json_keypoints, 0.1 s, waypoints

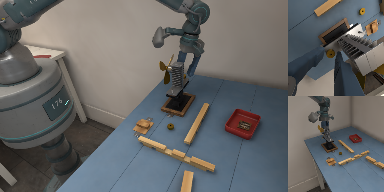R 655 212 933, -24 -6 -97, -89 -39 24, 34. Base. Camera 733 -509 1340, -28 77 -58, 96 25 -12
{"arm": {"points": [683.1, 219.2, 1049.4, 678.7, 223.1, 926.5, 630.6, 201.8, 939.5]}, "base": [0.0, 0.0, 0.000]}

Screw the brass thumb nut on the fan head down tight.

{"arm": {"points": [682.0, 222.6, 1049.2, 675.9, 226.1, 926.4, 635.5, 192.6, 939.4]}, "base": [0.8, 0.1, 0.000]}
